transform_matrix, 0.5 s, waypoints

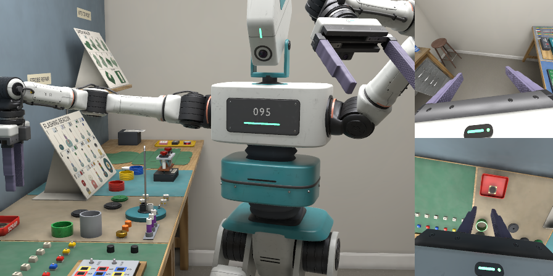R 415 -611 141, 0 0 -100, -95 -32 0, 43. L 556 323 435, 62 50 -60, 63 -78 0, 128. Base. Camera 1459 357 476, -92 -36 -15, -37 93 0
right matrix: 0.319 -0.948 0.002 0.415 -0.948 -0.319 -0.003 -0.611 0.003 -0.001 -1.000 0.141; gripper: 0.043
left matrix: 0.466 0.632 0.620 0.556 0.381 -0.775 0.504 0.323 0.799 0.002 -0.602 0.435; gripper: 0.128
base: 0.000 0.000 0.000

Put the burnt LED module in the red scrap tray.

done
